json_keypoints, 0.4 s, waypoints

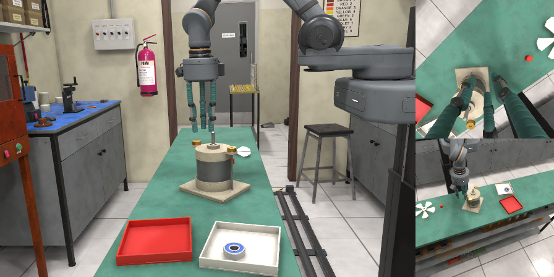R 526 -81 1025, -1 -1 -100, 3 -100 1, 38. Base. Camera 458 898 1232, 5 -97 -24, -100 -5 -3
{"arm": {"points": [526.6, -80.2, 1145.3, 525.1, -51.8, 1025.1, 526.7, -110.2, 1025.5]}, "base": [0.0, 0.0, 0.000]}

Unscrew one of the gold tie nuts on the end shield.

{"arm": {"points": [543.6, -30.8, 1141.5, 541.9, -2.2, 1021.3, 544.0, -60.6, 1021.6]}, "base": [0.0, -0.2, 0.000]}
